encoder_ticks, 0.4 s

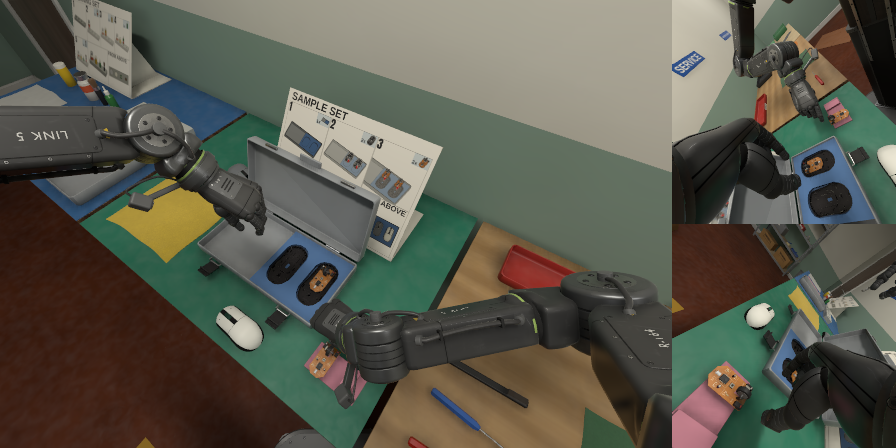R joints 50 32 -101 128 9 -71 52, 324 8 89, 14 -10 -98, 62 79 0, 32, tips 13 9 105, 13 70 105, 5 37 63, -8 34 56, -18 33 51. L joints 110 51 -126 107 -45 48 100, 451 151 253, 11 -3 -99, 30 96 0, 12, tips 13 -22 105, 13 -57 105, 5 -36 62, -8 -33 56, -18 -33 50. Torso joints 819. Base. Head 0 52. Camera 129 1 682, 61 0 -79, 0 -100 0
2621,2410,903,3502,2147,1243,2640,32,13,9,105,13,70,105,5,37,63,-8,34,56,-18,33,51,3305,2631,618,3262,1538,2592,3181,12,13,-22,105,13,-57,105,5,-36,62,-8,-33,56,-18,-33,50,819,0,0,2048,2048,2641

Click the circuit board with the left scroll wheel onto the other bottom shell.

2611,2409,898,3490,2133,1254,2642,32,13,9,105,13,69,105,4,37,62,-9,34,55,-18,33,50,3305,2631,618,3262,1538,2592,3181,12,13,-22,105,13,-56,105,5,-36,62,-8,-34,55,-18,-33,50,819,0,0,2048,2047,2640
